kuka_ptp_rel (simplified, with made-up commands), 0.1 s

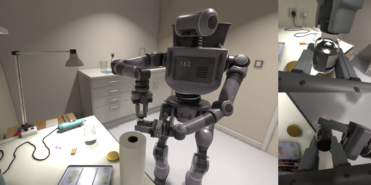R joints 79 41 -81 97 -97 93 -160, 463 -206 222, 0 1 -100, -58 81 1, 28. L joints 39 -10 -57 45 -47 39 -110, 463 -219 156, 11 -99 -1, -99 -11 0, 43. Torso joints 389. Camera 1073 12 566, -88 -34 -33, -37 93 3

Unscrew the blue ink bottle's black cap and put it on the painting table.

R: PTP_REL {A1 0.56, A2 0.44, A3 0.53, A4 0.07, A5 0.59, A6 0.76, A7 2.16}
R: GRIP(0.0)
L: GRIP(33.4)
